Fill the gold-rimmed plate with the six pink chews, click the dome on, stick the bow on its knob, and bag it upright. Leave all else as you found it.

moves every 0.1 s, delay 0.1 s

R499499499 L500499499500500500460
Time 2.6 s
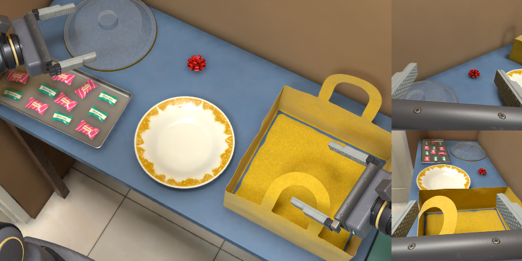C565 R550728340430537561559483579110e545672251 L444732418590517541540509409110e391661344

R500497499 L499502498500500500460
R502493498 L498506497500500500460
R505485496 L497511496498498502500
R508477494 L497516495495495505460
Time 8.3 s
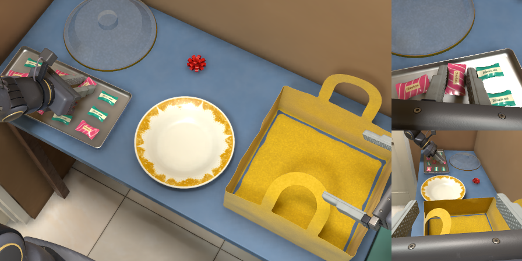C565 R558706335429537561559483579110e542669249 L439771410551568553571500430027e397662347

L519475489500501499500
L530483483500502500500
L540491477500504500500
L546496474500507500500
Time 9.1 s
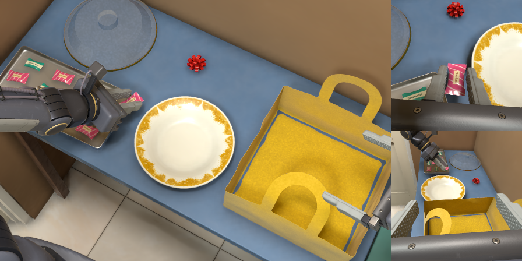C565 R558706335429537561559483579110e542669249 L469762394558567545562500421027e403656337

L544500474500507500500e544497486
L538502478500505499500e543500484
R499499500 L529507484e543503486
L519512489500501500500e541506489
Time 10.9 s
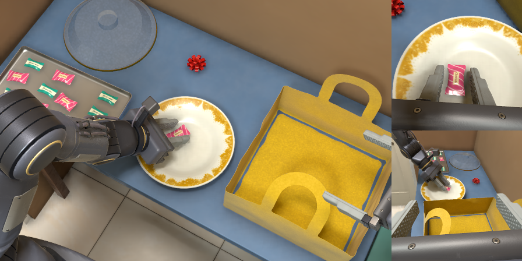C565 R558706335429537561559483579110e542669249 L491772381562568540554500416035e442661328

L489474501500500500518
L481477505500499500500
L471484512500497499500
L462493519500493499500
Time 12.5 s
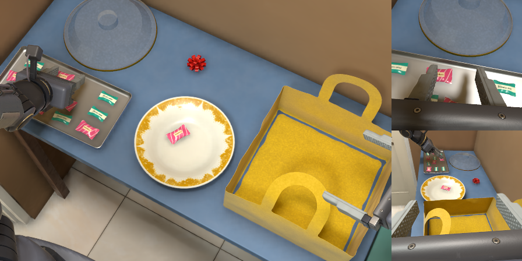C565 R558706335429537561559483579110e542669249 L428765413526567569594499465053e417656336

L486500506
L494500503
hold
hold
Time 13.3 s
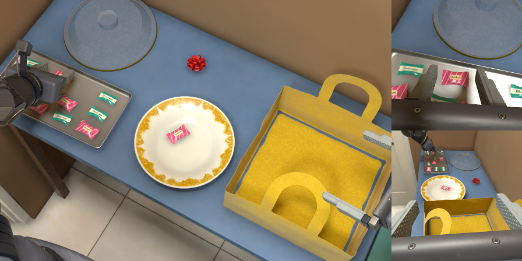C565 R558706335429537561559483579110e542669249 L424767416524567570594500467053e416657339

L501516504
L501514504
L501511503
L500506501
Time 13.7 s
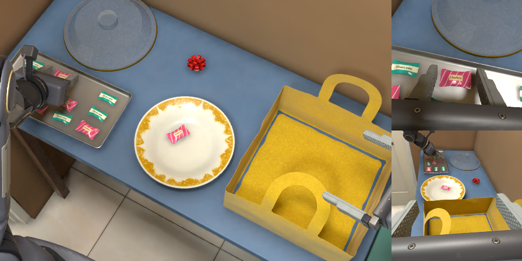C565 R558706335429537561559483579110e542669249 L424773418524567571595500468053e425662346

hold
hold
L499499500500500499497
L499499500500500499496
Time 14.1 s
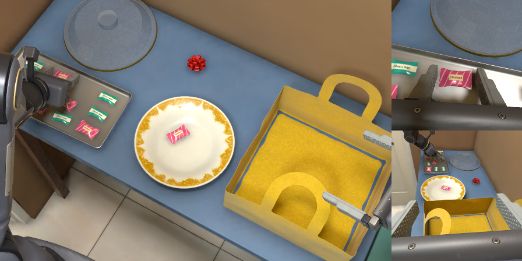C565 R558706335429537561559483579110e542669249 L424774418524567571595500468053e426664348

L499499500500500500500
hold
hold
L500500499500500500497
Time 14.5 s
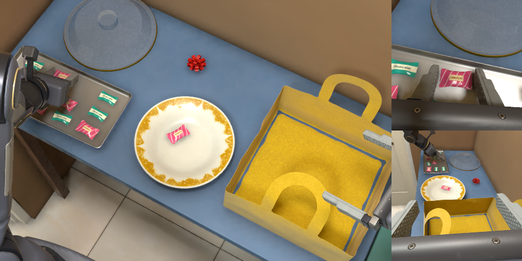C565 R558706335429537561559483579110e542669249 L424774419524567570595500468049e426664348

hold
L500499499500500500497
L499499500
hold
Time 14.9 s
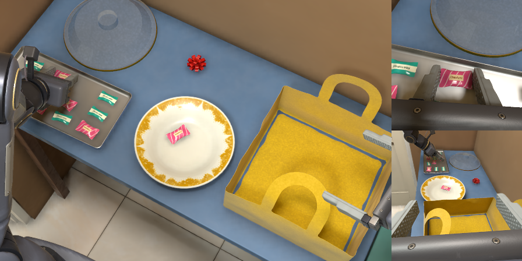C565 R558706335429537561559483579110e542669249 L425774418524567570595500468046e426664348

L499500500500500500496
L500499499500500500509
hold
hold
L499500500
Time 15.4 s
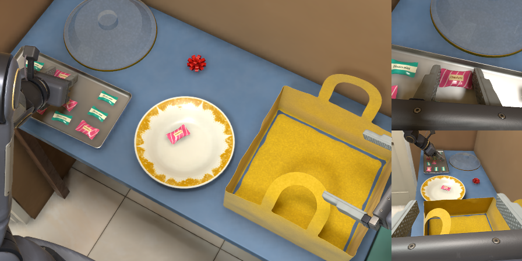C565 R558706335429537561559483579110e542669249 L425774418524567570595500468045e426663348

hold
hold
hold
L499494499
L500488499
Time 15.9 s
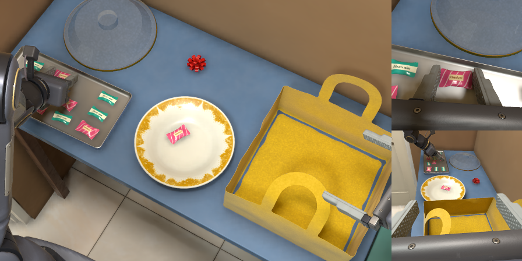C565 R558706335429537561559483579110e542669249 L425774419524567570595500468046e426664348

L503479497
L509473495
L520476490500502500500
L532484485500504500500
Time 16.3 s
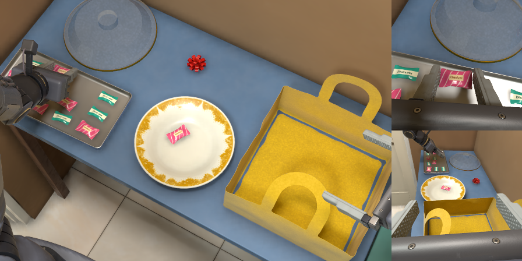C565 R558706335429537561559483579110e542669249 L426766418524567570595500468046e419658339

L542491480500508500500
L550496476500512500500
L552499475500515500500
L553500475500516499500
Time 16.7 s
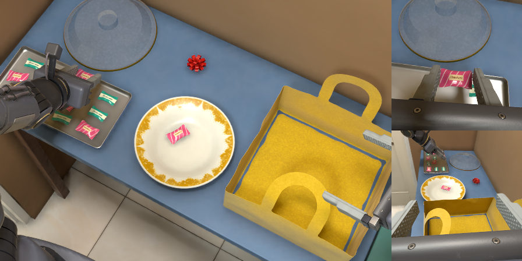C565 R558706335429537561559483579110e542669249 L443762410531567567591500458046e422655330

L552500475500517499500e506500495
L551499475500517500500e506500497
L551499475500517500500e508501497
L552499474500516500500e510502499
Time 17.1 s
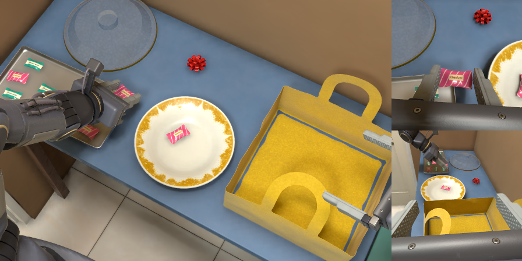C565 R558706335429537561559483579110e542669249 L466762399546567558578500437046e426655327

L552499474500516499500e510503500
L549499475500516499500
L545500477500513500500
L541502479500509500500
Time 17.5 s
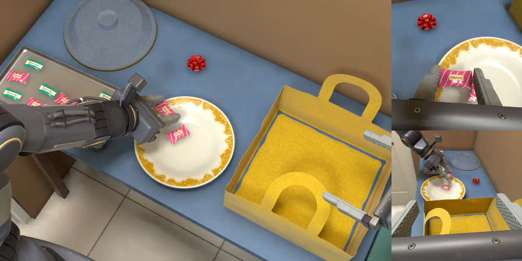C565 R558706335429537561559483579110e542669249 L488762388559567546561500421046e431656326

L530507484
L520513490
L511517495
L505519497
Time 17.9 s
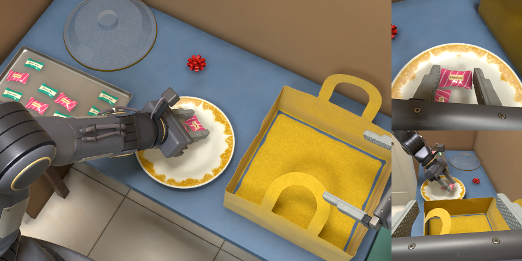C565 R558706335429537561559483579110e542669249 L502765381562567541555500416046e441659322

L501516499
L499512499500501500510
L499507500500501500508
hold
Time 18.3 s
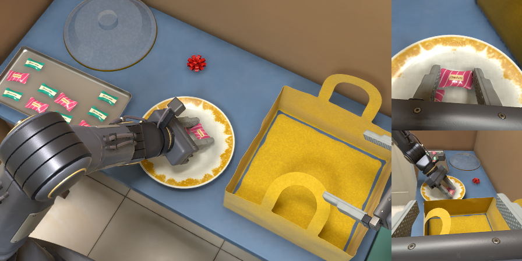C565 R558706335429537561559483579110e542669249 L503772380562567541554500416046e451664322

L499499500
hold
hold
hold
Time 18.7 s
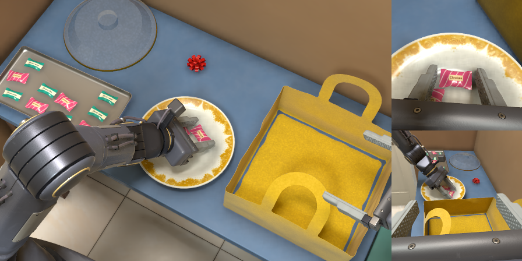C565 R558706335429537561559483579110e542669249 L503773380562567540554500416054e451664323

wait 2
L498494499
L497488499
L493479498
L487474499
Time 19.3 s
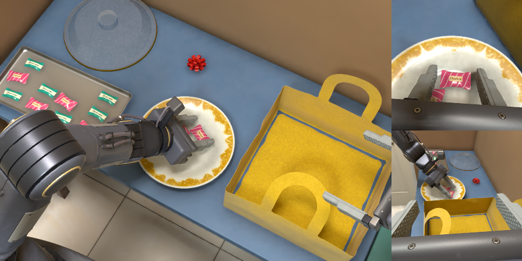C565 R558706335429537561559483579110e542669249 L503769380562567540554500416054e449663322

L475477501500499499500
L463485505500497500500
L453494507499495500500
L447500509499492500500
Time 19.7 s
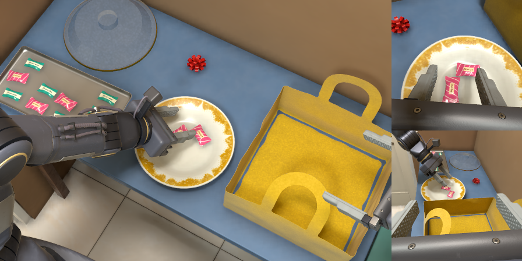C565 R558706335429537561559483579110e542669249 L491761381561567542556500417054e433656322

L444503511500490500500
L444503511500488501500
L443503511499487501500e482497499
L443503511499488500500e487498499
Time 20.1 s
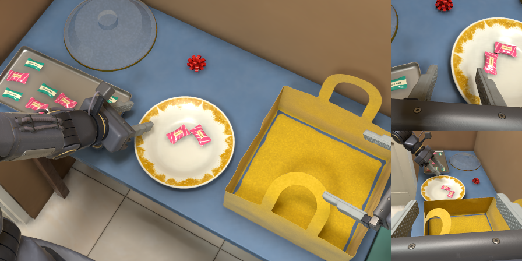C565 R558706335429537561559483579110e542669249 L467762386554568550568500427054e422654323

L442503511500488500500e487498501
L443502511500488501500e480498503
L443502511500488501500e481499504
L443503510499488501500e485500504
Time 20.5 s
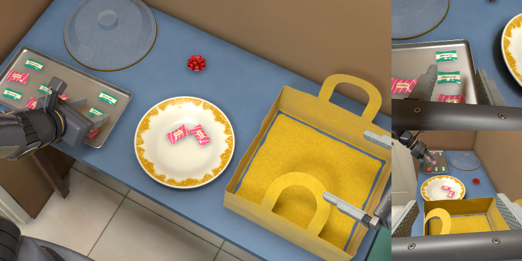C565 R558706335429537561559483579110e542669249 L443764391544568558580499440054e414653324

L444503510499488501500e483501505
L445502510500489500500e487502507
L454502509500493500500e486502507
L461501507500496501500e487502507
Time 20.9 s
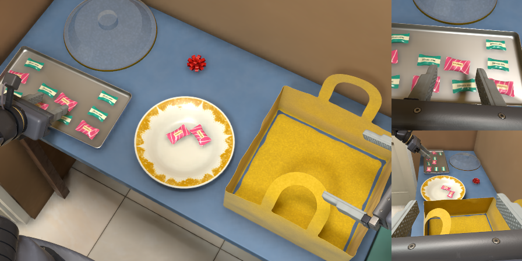C565 R558706335429537561559483579110e542669249 L420765395535569564588499453054e406653326

L472500505e493502506
L483500502e500502505
L492500501500499500500
hold
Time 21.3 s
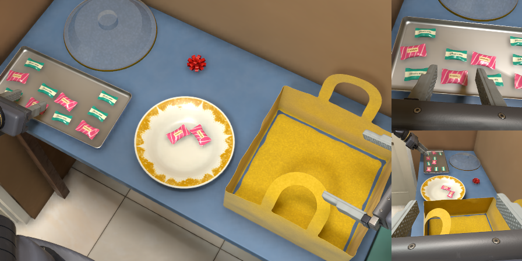C565 R558706335429537561559483579110e542669249 L410765397533569565589500455054e402654329

hold
L500500499
hold
hold
L501504501
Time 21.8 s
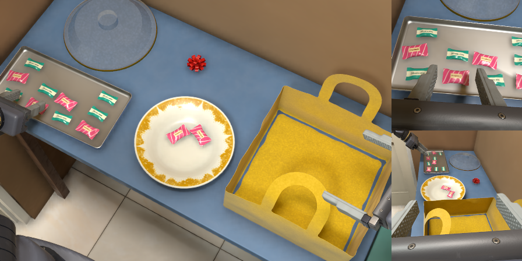C565 R558706335429537561559483579110e542669249 L410765397532569565590500456054e403654329

L502509502e499504515
L501513504e513508526
L502516504500501500500e526512533
L502515504e525513531
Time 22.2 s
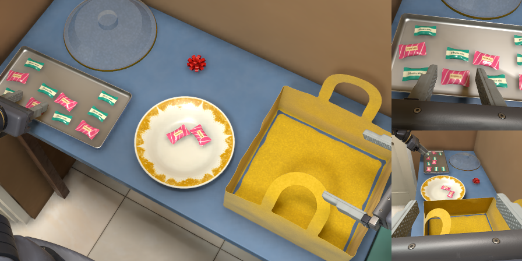C565 R558706335429537561559483579110e542669249 L411769399532569565590500456054e405656335

L502512503
hold
hold
L499500499
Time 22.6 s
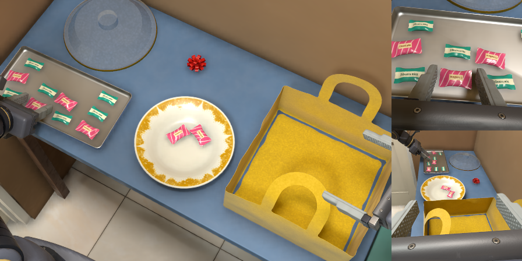C565 R558706335429537561559483579110e542669249 L412774400533569564589500455054e413660345

L499500499500500500497
hold
hold
L500499500500500500496
